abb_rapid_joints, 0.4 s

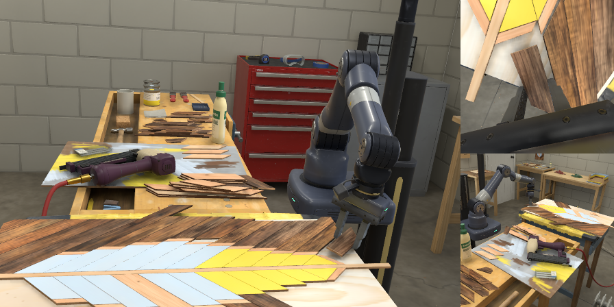R joints -83 51 54 -8 80 36, 155 556 952, 12 -10 -99, 75 -65 16, 38. Torso joints 486. Base. Camera 530 1528 1481, -9 -94 -33, -100 7 7
MoveAbsJ [-83.2,51.2,54.3,-7.7,79.6,35.9], vmax, fine, tool0;
g_MoveTo 37.8;
Set_torso [486.1];
Set_base [0.0,0.0,0.0];

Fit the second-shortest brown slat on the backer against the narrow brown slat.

MoveAbsJ [-83.1,51.4,54.1,-7.7,79.6,35.7], vmax, fine, tool0;
g_MoveTo 29.9;
